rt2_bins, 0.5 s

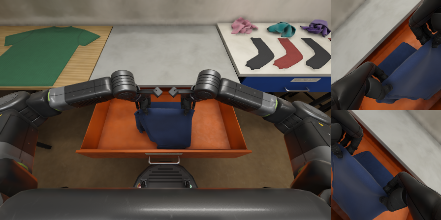R 394 -92 202, -31 1 -95, 93 20 -30, 3, tips 17 32 124, 22 51 126, 3 49 126, -12 48 122, -27 49 109. L 394 90 201, -31 -1 -95, -94 19 30, 2, tips 20 -36 124, 21 -55 127, 6 -51 127, -13 -48 122, -28 -49 109. Base. Head 0 54. Camera 102 0 694, 52 0 -86, 0 -100 0

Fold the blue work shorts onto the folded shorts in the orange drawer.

0 134 128 122 128 125 126 255 128 128 128 128 128 128 128 128 128 128 128 128 128 128 128 134 129 122 128 125 130 255 128 128 128 128 128 128 128 128 128 128 128 128 128 128 128 128 128 128 128 128
